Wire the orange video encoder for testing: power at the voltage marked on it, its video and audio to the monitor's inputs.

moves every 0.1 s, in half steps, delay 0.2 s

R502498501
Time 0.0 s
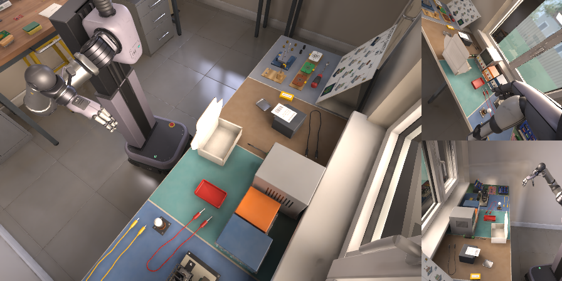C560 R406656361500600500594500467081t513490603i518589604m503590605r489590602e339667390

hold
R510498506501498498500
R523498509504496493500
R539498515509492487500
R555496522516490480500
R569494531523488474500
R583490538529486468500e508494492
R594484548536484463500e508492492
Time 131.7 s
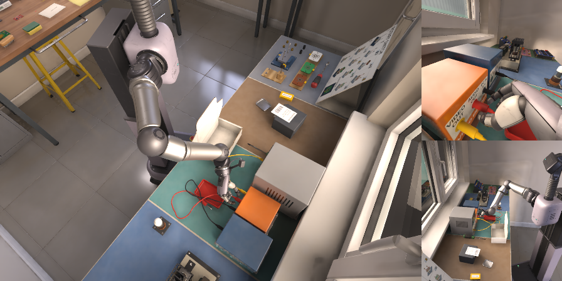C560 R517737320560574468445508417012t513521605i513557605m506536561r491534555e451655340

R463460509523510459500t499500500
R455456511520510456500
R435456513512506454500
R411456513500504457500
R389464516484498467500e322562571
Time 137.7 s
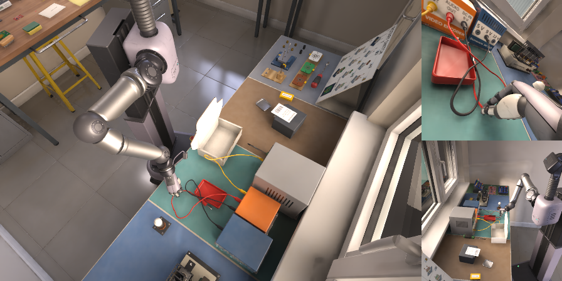C560 R459748333518598503517500401000t513534606i515542605m505537563r491534556e408642345

R468498471498470511500
R467498467496464511500m500500497r500500498
R469498464496460511500t500507498i500495498r500500498
R471498464495458512500m500500498r500501498
R472498461493458514500t501508498
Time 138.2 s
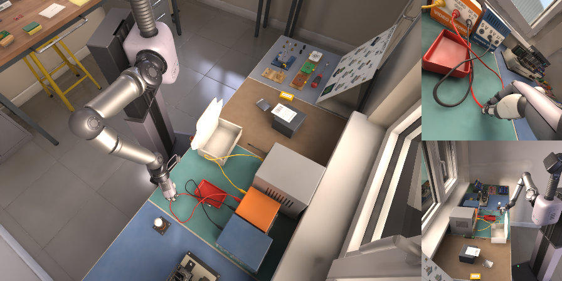C560 R453748327511599504537500407000t512535606i515542605m505537558r491534552e405638348

R474498461493460512500t501510497i501494498
R478498460493462512500
R481498463494470510500
R484498469496476507500
R491500480
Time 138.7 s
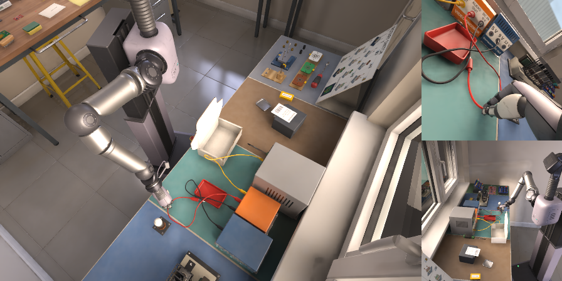C560 R448748319502600501559500419000t511534606i514541605m505537557r491535551e404637349

R495500489
hold
hold
R502498501
hold
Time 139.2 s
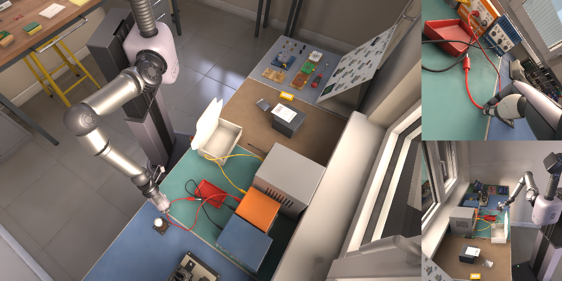C560 R446748315500600500565500424000t510535605i514541605m505537557r491535551e402637350

Rt503508498i501495498
Rt503502499i500501500m500500502r500499502
Rt503496499i499507500m500500504r500499504
Rt503494499i498511501m500500505r500499504
Rm500500503
Rt501497500i499505500
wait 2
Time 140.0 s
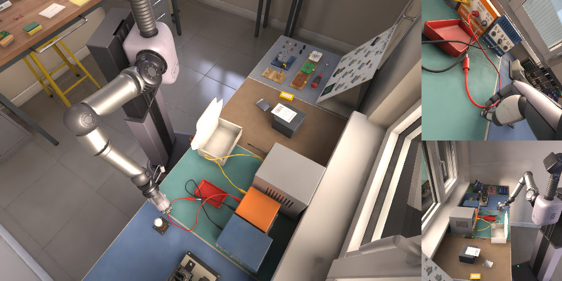C560 R447748315500600500565500424002t512529605i513550605m505537562r491533555e402637350

R503492503501502498500t500492500i499508500
R508480506503506495500
R511474510508514490500i500506500
R511474512513522485500
R511478510515528478500
R513484509516532473500
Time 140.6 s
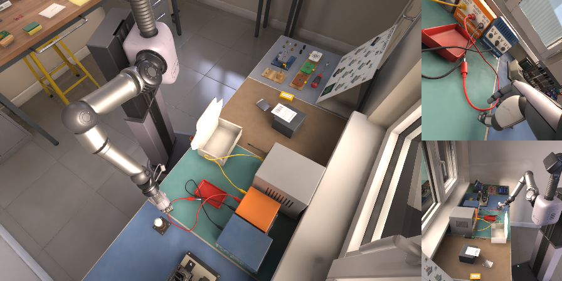C560 R448745316503600502562500421013t512521605i513557605m505537562r491533555e401636350

R510490508516534472500
R511494510514534472500
R513496511513534470500e469524516
R513498511511536471500e471528515
R515500511511536469500
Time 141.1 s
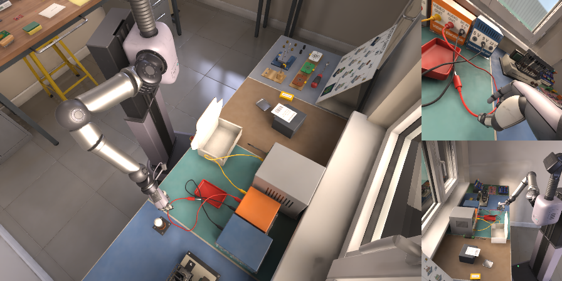C560 R450742318523597510543500410014t513521605i513558605m505537562r491533555e395637354

R513502511509536469500
R513504513507534470500
R516506515505534468500
R518508516503534468500
R523510517503534468500
